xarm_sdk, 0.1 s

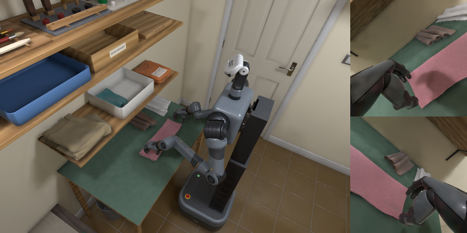R 424 -154 80, 5 -1 -100, 100 -3 5, 50, tips 17 13 123, 27 80 124, 6 80 125, -16 80 121. L 437 220 82, 6 -1 -100, -100 2 -6, 51, tips 17 -13 124, 27 -80 124, 6 -80 124, -16 -80 121. Base. Camera -58 998 1365, 29 -64 -71, -88 -47 7
right.set_servo_cartesian([423.6, -154.5, 79.9, 176.9, 0.6, 88.5])
right.set_gripper_position(445)
right.move_thumb(17.1, 13.4, 123.4)
right.move_index(26.6, 80.2, 124.2)
right.move_middle(5.6, 80.1, 124.8)
right.move_ring(-15.5, 79.9, 120.9)
left.set_servo_cartesian([437.2, 219.5, 82.4, -176.6, -0.4, -91.0])
left.set_gripper_position(447)
left.move_thumb(17.0, -13.1, 123.7)
left.move_index(26.6, -80.3, 124.5)
left.move_middle(5.6, -79.9, 124.3)
left.move_ring(-15.6, -80.0, 121.0)
base.move(0.0, 0.0, 0.0)

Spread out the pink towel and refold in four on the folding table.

right.set_servo_cartesian([423.5, -155.5, 90.8, 176.4, 0.6, 89.0])
right.set_gripper_position(447)
right.move_thumb(17.1, 12.7, 123.5)
right.move_index(26.8, 80.1, 124.2)
right.move_middle(5.6, 80.4, 124.6)
right.move_ring(-16.0, 79.7, 120.7)
left.set_servo_cartesian([437.2, 219.5, 92.3, -176.7, -0.4, -91.0])
left.set_gripper_position(450)
left.move_thumb(17.1, -12.7, 123.8)
left.move_index(26.3, -80.7, 124.6)
left.move_middle(5.6, -80.0, 125.0)
left.move_ring(-15.9, -80.1, 121.0)
